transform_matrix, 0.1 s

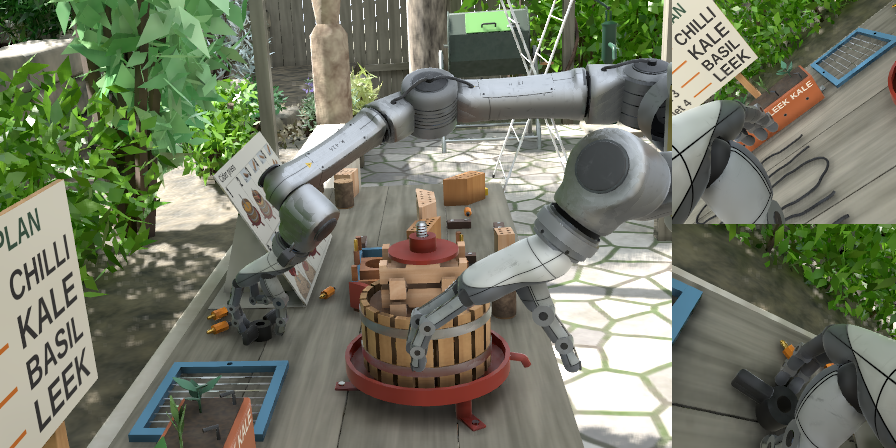R 819 -191 21, 0 0 -100, 84 -55 0, 52, tips 13 17 134, 25 85 135, 7 84 135, -11 44 71. L 587 389 203, 3 -1 -100, -96 27 -3, 104, tips 7 27 126, 25 -129 125, 7 -129 125, -12 -129 121. Base. Camera 833 1143 602, -11 -95 -29, -99 14 -7
right matrix: 0.546 0.838 0.000 0.819 0.838 -0.546 -0.004 -0.191 -0.003 0.002 -1.000 0.021; gripper: 0.052; thumb: 0.013 0.017 0.134; index: 0.025 0.085 0.135; middle: 0.007 0.084 0.135; ring: -0.011 0.044 0.071
left matrix: -0.268 -0.963 0.028 0.587 -0.963 0.267 -0.013 0.389 0.005 -0.030 -1.000 0.203; gripper: 0.104; thumb: 0.007 0.027 0.126; index: 0.025 -0.129 0.125; middle: 0.007 -0.129 0.125; ring: -0.012 -0.129 0.121
base: 0.000 0.000 0.000

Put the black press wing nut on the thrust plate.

right matrix: 0.545 0.838 0.000 0.819 0.838 -0.545 -0.004 -0.190 -0.003 0.002 -1.000 0.020; gripper: 0.049; thumb: 0.013 0.019 0.134; index: 0.025 0.083 0.135; middle: 0.007 0.082 0.135
left matrix: -0.268 -0.963 0.028 0.587 -0.964 0.267 -0.011 0.389 0.003 -0.030 -1.000 0.203; thumb: 0.007 0.026 0.126; middle: 0.007 -0.128 0.126; ring: -0.011 -0.130 0.121
